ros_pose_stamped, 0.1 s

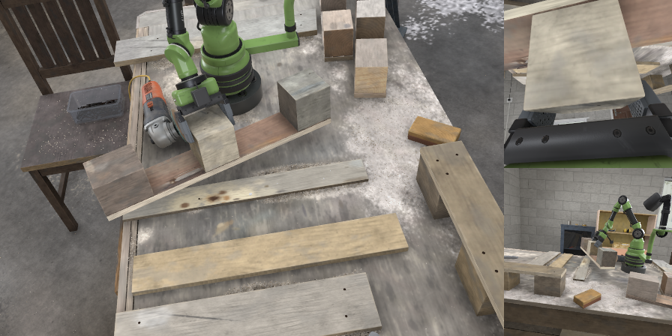R 304 -51 166, 53 18 -83, -35 94 -2, 89. Camera 1136 49 921, -68 -2 -74, 11 99 -13
pose: {position: {x: 0.3037, y: -0.0515, z: 0.1659}, orientation: {x: -0.175, y: 0.941, z: 0.041, w: 0.287}}
gripper: {position: 0.0890}

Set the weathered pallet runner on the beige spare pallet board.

pose: {position: {x: 0.3033, y: -0.0515, z: 0.1699}, orientation: {x: -0.175, y: 0.940, z: 0.042, w: 0.290}}
gripper: {position: 0.0790}
